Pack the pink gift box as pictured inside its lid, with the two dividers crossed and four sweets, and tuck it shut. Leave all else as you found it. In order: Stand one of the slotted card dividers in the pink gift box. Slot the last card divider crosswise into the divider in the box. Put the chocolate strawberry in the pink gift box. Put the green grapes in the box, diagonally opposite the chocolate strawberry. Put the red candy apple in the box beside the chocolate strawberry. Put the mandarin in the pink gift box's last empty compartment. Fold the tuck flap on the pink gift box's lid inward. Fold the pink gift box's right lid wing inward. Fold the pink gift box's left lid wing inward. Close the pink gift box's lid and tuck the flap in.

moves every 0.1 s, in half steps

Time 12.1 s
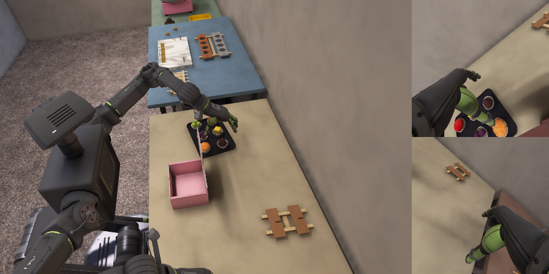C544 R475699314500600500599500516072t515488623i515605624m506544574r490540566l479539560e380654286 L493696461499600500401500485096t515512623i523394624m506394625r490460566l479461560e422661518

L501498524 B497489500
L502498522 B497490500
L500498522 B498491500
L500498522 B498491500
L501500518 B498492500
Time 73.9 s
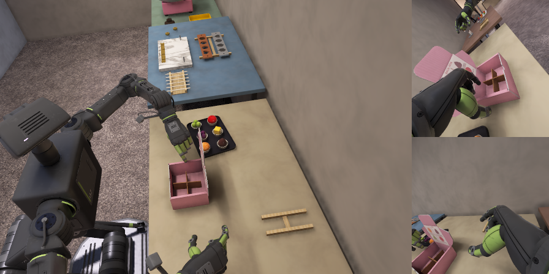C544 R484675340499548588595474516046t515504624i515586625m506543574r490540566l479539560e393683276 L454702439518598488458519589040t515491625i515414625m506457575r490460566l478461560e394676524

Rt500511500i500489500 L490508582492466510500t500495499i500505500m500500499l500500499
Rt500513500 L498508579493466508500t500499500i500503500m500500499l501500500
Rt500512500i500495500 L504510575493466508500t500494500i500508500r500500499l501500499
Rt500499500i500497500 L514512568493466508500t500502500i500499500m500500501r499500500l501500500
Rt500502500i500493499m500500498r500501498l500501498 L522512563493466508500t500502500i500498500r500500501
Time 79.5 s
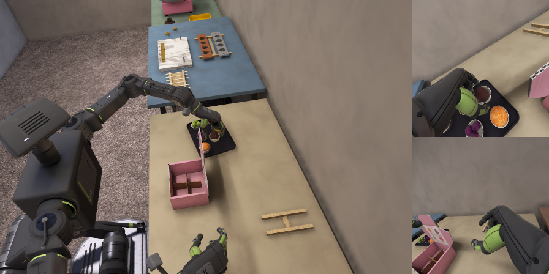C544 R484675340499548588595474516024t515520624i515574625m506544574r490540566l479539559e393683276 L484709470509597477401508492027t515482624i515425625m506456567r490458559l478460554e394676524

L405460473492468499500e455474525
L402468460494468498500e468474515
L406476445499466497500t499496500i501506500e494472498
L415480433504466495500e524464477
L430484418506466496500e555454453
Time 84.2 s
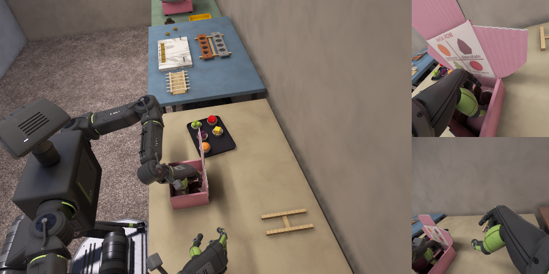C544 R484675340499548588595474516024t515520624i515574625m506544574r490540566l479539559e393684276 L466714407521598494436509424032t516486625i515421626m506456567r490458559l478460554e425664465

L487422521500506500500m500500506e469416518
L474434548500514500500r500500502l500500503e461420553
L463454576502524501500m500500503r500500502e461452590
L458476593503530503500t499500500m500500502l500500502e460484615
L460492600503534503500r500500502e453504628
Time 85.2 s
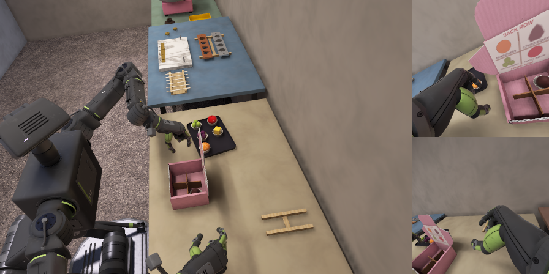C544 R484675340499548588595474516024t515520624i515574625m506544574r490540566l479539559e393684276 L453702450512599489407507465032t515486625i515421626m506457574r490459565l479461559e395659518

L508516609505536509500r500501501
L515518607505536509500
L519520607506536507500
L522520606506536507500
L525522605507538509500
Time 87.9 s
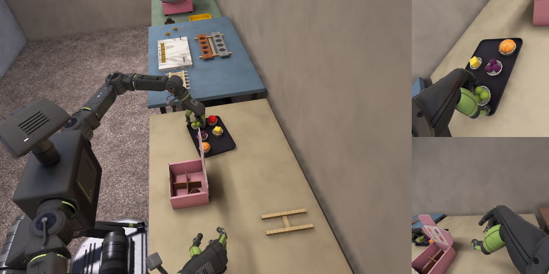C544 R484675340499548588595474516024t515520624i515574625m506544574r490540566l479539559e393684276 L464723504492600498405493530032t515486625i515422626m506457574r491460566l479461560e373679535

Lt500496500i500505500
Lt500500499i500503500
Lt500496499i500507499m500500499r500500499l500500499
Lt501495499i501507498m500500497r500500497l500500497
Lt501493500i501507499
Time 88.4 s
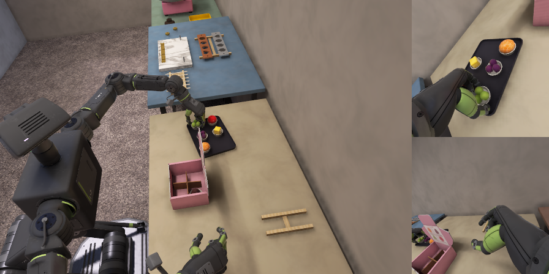C544 R484675340499548588595474516024t515520624i515574625m506544574r490540566l479539559e393684276 L464723504492600498405493530028t515485624i515426625m506456572r491460564l479461558e373679535

Li500506499m500500497r500500497l501500497
Lm500500497r499500497l501499498
Lm500500497l500499498
L500496500t500494499m500500497r500499498
L500488500
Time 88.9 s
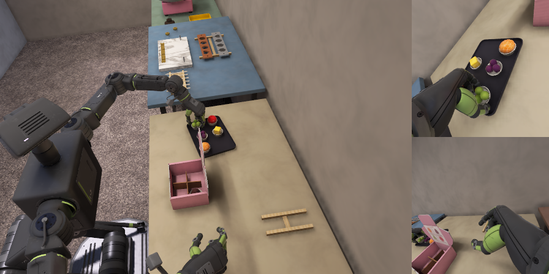C544 R484675340499548588595474516024t515520624i515574625m506544574r490540566l479539559e393684276 L464723504492600498405493530027t515484624i515426625m506456568r490459560l479460555e373679535

L499476497500502500500
L493460484500504500500m500499499r499499499l500499499
L489446470501504498500
L483448446499508497500e503480497
L477456424497512497500e503482497
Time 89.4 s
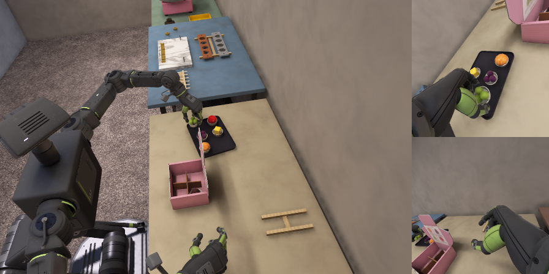C544 R484675340499548588595474516024t515520624i515574625m506544574r490540566l479539559e393684276 L462712495493600498406494535028t515484624i515426625m506456566r490458559l478459554e374676534

L475468412497514497500e509484495
L475476408497516497500e514486493
L476480404497516497500
L476480404498516499500
L478482405500516500500
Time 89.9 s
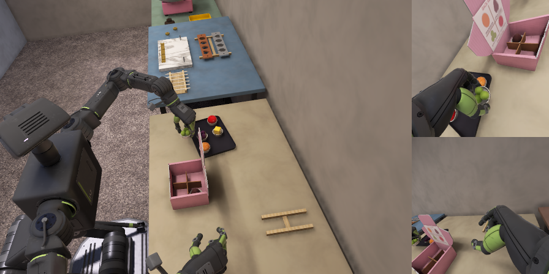C544 R484675340499548588595474516024t515520624i515574625m506544574r490540566l479539559e393684276 L455706469495600497412497548028t515484624i515426625m506456566r490458559l478459554e379672532

L482482404500518500500
L485482403500518500500e549474470
L485484403499516502500e552468463
L488486402501516503500
L490488403503518503500t499494499
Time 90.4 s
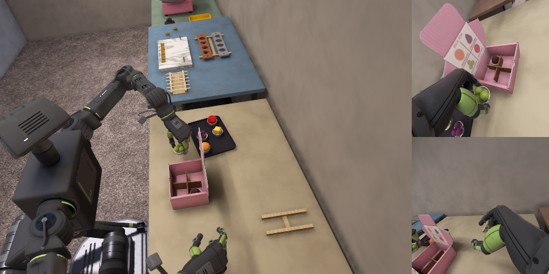C544 R484675340499548588595474516024t515520624i515574625m506544574r490540566l479539559e393684276 L451702442493600500422495562028t515484624i515426625m506456566r490458559l478459554e393665522

L491492406501516503500
L490498412502514501500
L494508431502512501500
L494514450502510501500
L495514474
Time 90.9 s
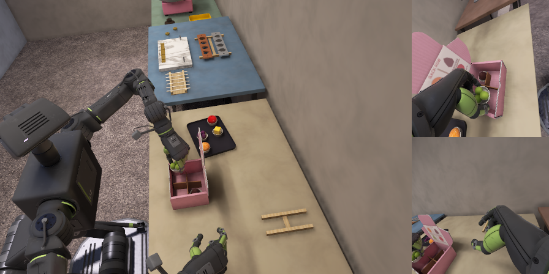C544 R484675340499548588595474516024t515520624i515574625m506544574r490540566l479539559e393684276 L449704423492600503429492570028t514483624i515426625m506456566r490458559l478459554e406662509

L497508492e505498493
Le498494499
hold
hold
hold
L499508502
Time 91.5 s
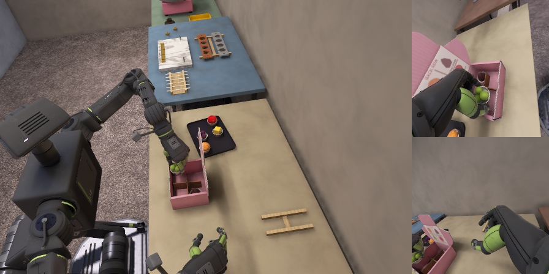C544 R484675340499548588595474516024t515520624i515574625m506544574r490540566l479539559e393684276 L449705422492600503429492570028t514483624i515426625m506456566r490458559l478459554e407661509

L500522504497500501500
L500538504
L501548503498498499500
L501550503
L499548502
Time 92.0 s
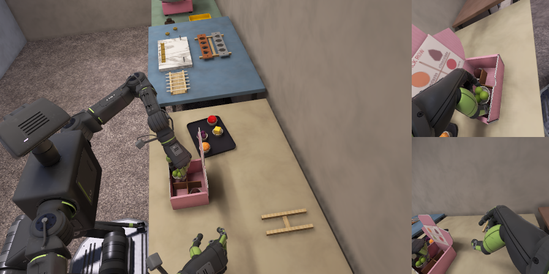C544 R484675340499548588595474516024t515520624i515574625m506544574r490540566l479539559e393684276 L450715422492600501429493570028t514483624i515426625m506456566r490458559l478459554e407667510

L499542502
L500534500500498500500
L499524502
L497512501e500498500
L497504501
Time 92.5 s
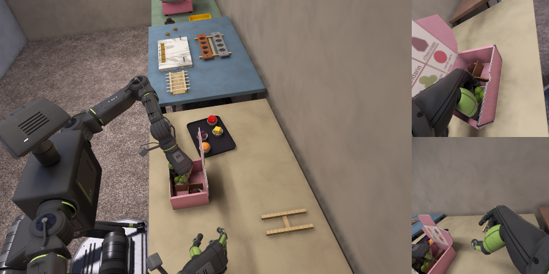C544 R484675340499548588595474516024t515520624i515574625m506544574r490540566l479539559e393684276 L450724422491600502428493569028t514483624i515426625m506456566r490458559l478459554e408671510

hold
hold
Lt501496500i501505500
Lt500499500i500502500
Lt500501500i500499500
Lt500503500i500497500
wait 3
L499492502
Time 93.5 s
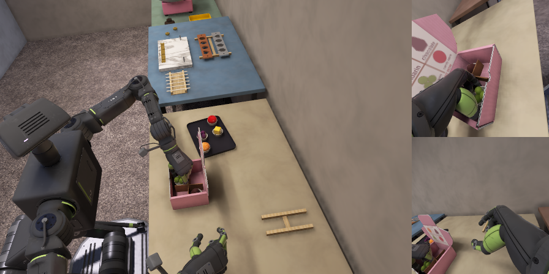C544 R484675340499548588595474516024t515520624i515574625m506544574r490540566l479539559e393684276 L450724422491600502428492569032t514487624i515423626m506456566r490458559l478459554e408671510

L499482502
L497464501501500498500t500499500i500498500m500500502r500500501l500501501
L495448502t501499500m500501503r500500502l500501502
L495430502m500501505r500502503l501502503
L494422509t501499500m500501505r500502503l501501504
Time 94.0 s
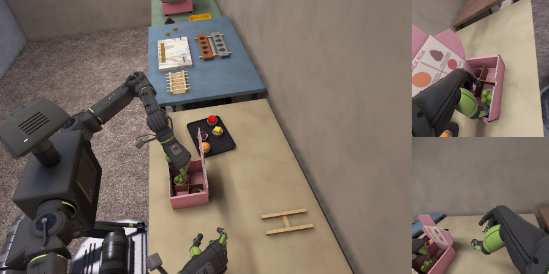C544 R484675340499548588595474516024t515520624i515574625m506544574r490540566l479539559e393684276 L450711423492600502428493569032t514486624i515422626m506457571r490460562l478461556e407666510

L496430531499496497500m500500504r500501503l501501503
L496446557495494496500e459486537
L499470582493490495500r500500502l500500501e443504555
L503492598492486493500m500500501l500500501e433522564
L509506607492486493500r500499502e427532563
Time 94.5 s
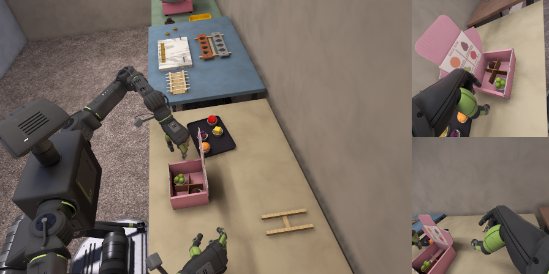C544 R484675340499548588595474516024t515520624i515574625m506544574r490540566l479539559e393684276 L451702442497600496422500563031t515485624i515422626m506457574r490460565l478461559e395665521

L513510607493486495500
L518514604493484497500
L524514600493484495500
L531512601493482497500
L536510599492482499500
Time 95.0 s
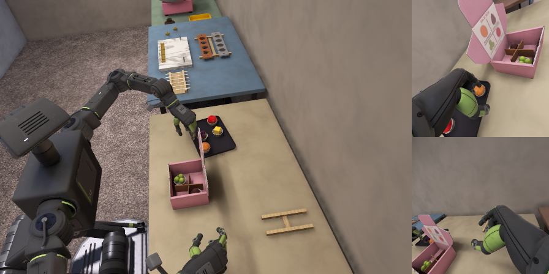C544 R484675340499548588595474516024t515520624i515574625m506544574r490540566l479539559e393684276 L458706469502599489413507549031t515485624i515422626m506457574r490460566l478461560e378674532

L541512596494482500500
L545512596494482500500e487508506
L549512593493482501500
L549512591495482502500
L550514589495482502500
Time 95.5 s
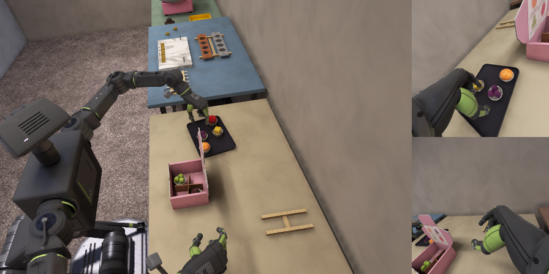C544 R484675340499548588595474516024t515520624i515574625m506544574r490540566l479539559e393684276 L471709495503598483406508534031t515485624i515422626m506457574r490460566l478461560e376677534

L551516587495482502500
L546518579497484503500
L538516565497486503500
L524508542497490501500
L510502519
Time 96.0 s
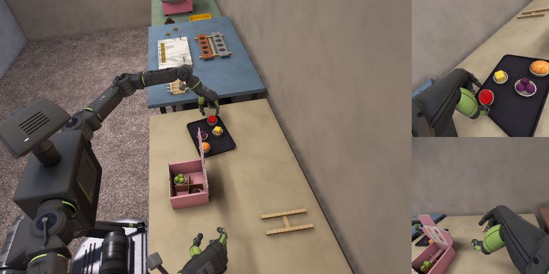C544 R484675341499548588595474516024t515520624i515574625m506544574r490540566l479539559e393684276 L482713511502598479403507522031t515485624i515422626m506457574r490460566l478461560e383680531

L501500507
hold
hold
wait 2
L501506496t500504500i500496500
L505518493e505496498
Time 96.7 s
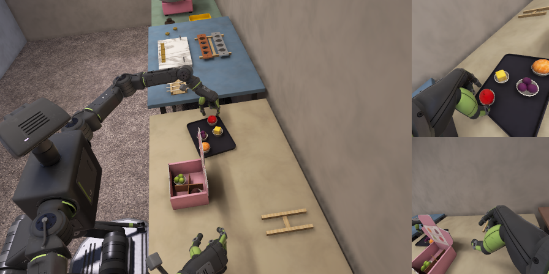C544 R484675340499548588595474516024t515520624i515574625m506544574r490540566l479539559e393684276 L482715511503598479403507522034t515487624i515419626m506457574r490460566l478461560e383680531

L505532493e503500499
L504536495e500512500
L501532498502498501500
L500522500
L497510501500500500500
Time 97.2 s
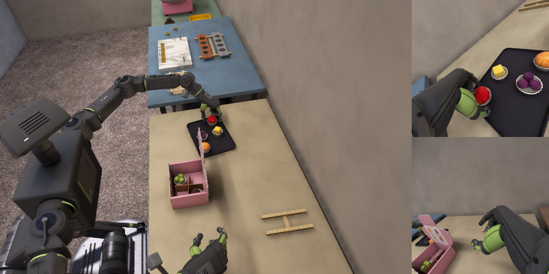C544 R484675341499548588595474516024t515520624i515574625m506544574r490540566l479539559e393684276 L484723510502598480402506521037t515489624i515418625m506457574r490460566l478461560e384682530

L497502501
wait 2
Lt500494500i500505500
hold
Lt500494500i500505500
Lt500496500i500505500
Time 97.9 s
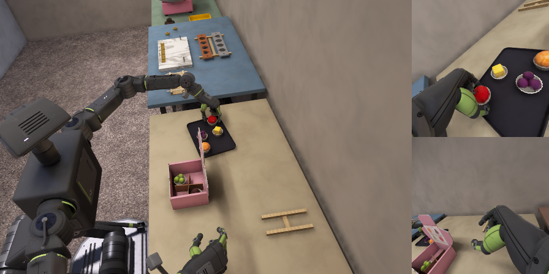C544 R484675340499548588595474516024t515520624i515574625m506544574r490540566l479539559e393684276 L483723510502598480403507521029t515484624i515423626m506457574r490460566l478461560e384682530

Lt500501500i500502500
Lt501497500i501505499m500500499r500500499l501500499
Lt501495499i501506499m500500497r500500497l501500497
Lt501493499
Lm500500497r500500497l501500497
Lm500500497r500500497
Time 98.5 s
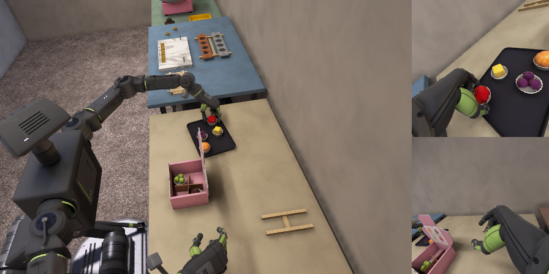C544 R484675340499548588595474516024t515520624i515574625m506544574r490540566l479539559e393684276 L483723510502598480403507521028t515483624i515424625m506457571r490460563l479461556e384682530

Lt500494500m500500497l500499498
Lm500500497r500499497
hold
L498492499
L498480499m500499499r500499499l500499499
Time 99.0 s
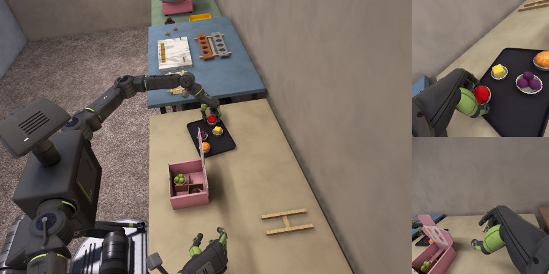C544 R484675341499548588595474516024t515520624i515574625m506544574r490540566l479539559e393684276 L483722510502598480403507521028t515483624i515424625m506456567r490459560l479460554e384682530

L493464491499502497500
L483448478499504497500
L472442458497506497500
L459446436496508494500
L450458421494512493500
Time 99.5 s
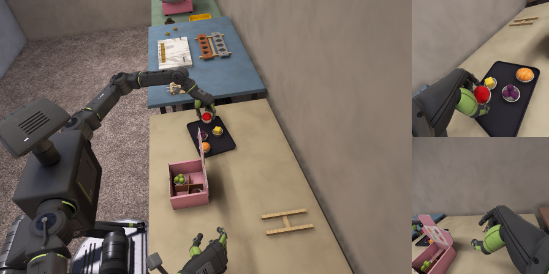C544 R484675340499548588595474516024t515520624i515574625m506544574r490540566l479539559e393684276 L477709499505597478404511526028t515483624i515424625m506456566r490458559l478459554e379679532

L448468416494514493500
L448476414495514496500e477494508
L449480413495514496500e481488505
L450480411495516496500
L451482407496516499500
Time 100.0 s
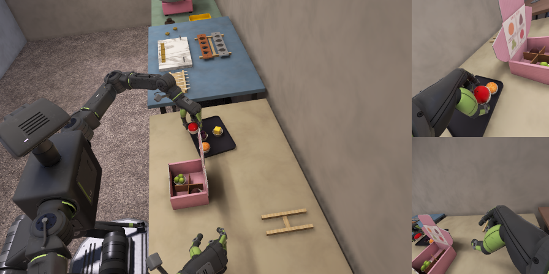C544 R484675340499548588595474516024t515520624i515574625m506544574r490540566l479539559e393684276 L463704475506596473409516539028t515483624i515424625m506456566r490458559l478459554e373677534

L458484406498516499500
L463488405498516499500
L468488403500516500500
L474488399502516501500e548476476
L479492397503514503500e558472469
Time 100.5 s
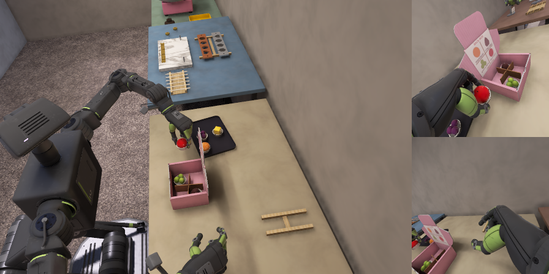C544 R484675340499548588595474516024t515520624i515574625m506544574r490540566l479539559e393684276 L453701448502596473416516552028t515483624i515424625m506456566r490458559l478459554e381673531

L485492397503514503500e565474462
L490494397503514503500e572472449
L494494396504512501500e573472441
L496500397506512502500e572472434
L499504400505512504500e568474428
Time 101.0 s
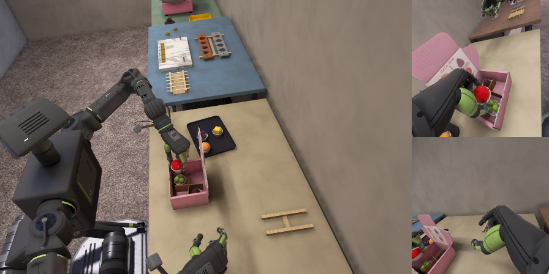C544 R484675340499548588595474516024t515520624i515574625m506544574r490540566l479539559e393684276 L451701419495598478423510563028t515483624i515424625m506456566r490458559l478459554e401665516

L502508415505510504500
L502514432504508501500
L500516457
L497510480500502500500
L498504495
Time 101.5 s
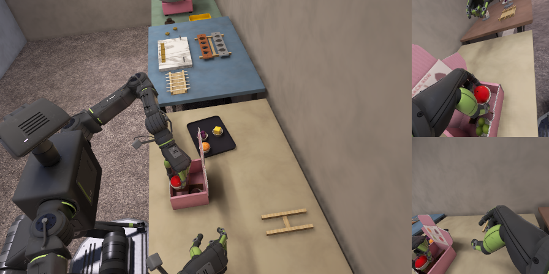C544 R484675340499548588595474516024t515520624i515574625m506544574r490540566l479539559e393684276 L452704405492598481426507567028t515483624i515424625m506456566r490458559l478459554e411663504

hold
hold
hold
L499508504
L499522504
L499538504
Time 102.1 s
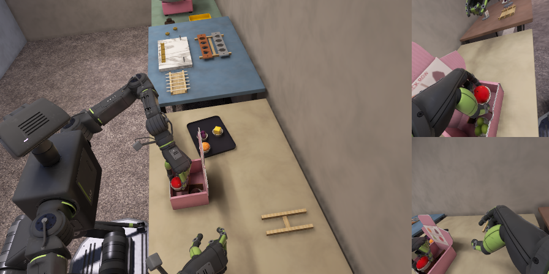C544 R484675340499548588595474516024t515520624i515574625m506544574r490540566l479539559e393684276 L452707406492598481426507567028t515483624i515424625m506456566r490458559l478459554e411665504

L499548502
L499550502500502500500
L497548503
L497542503498502499500e504520501
L497536503498504499500e502514501
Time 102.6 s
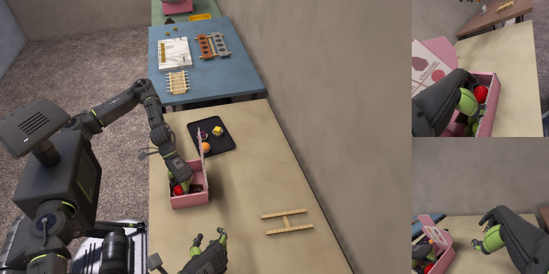C544 R484675340499548588595474516024t515520624i515574625m506544574r490540566l479539559e393683276 L452720406492598481427507568028t515483624i515424625m506456566r490458559l478459554e413672505

L497524501
L497514501
L497504501
hold
hold
L499498502
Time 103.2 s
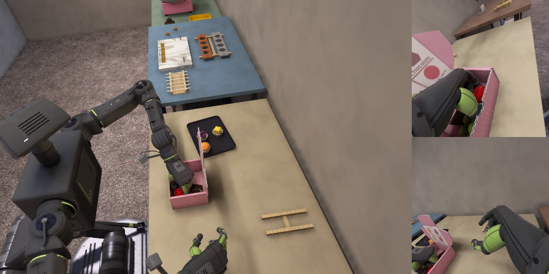C544 R484675340499548588595474516024t515520624i515574625m506544574r490540566l479539559e393684276 L452724406492598481428508569028t515483624i515424625m506456566r490458559l478459554e413673505

hold
hold
hold
Lt501497500i500503500
Lt500499500i500501500
Lt500502500i500498500
